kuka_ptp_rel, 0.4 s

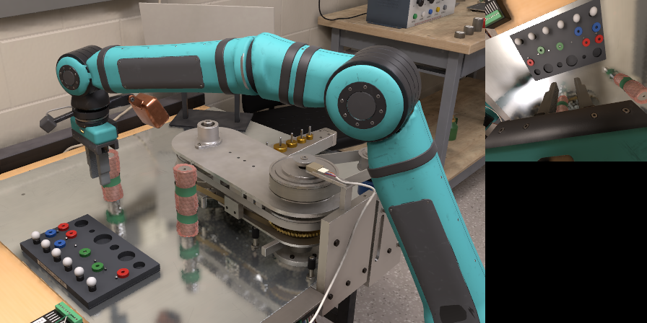R joints 41 22 78 0 81 113, 669 -538 186, -1 0 -100, 43 -90 0, 31. Base. Camera 638 534 730, -22 -87 -45, -97 25 0

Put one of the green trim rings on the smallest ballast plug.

PTP_REL {A1 -2.35, A2 2.37, A3 4.74, A4 0.01, A5 -7.25, A6 2.35}
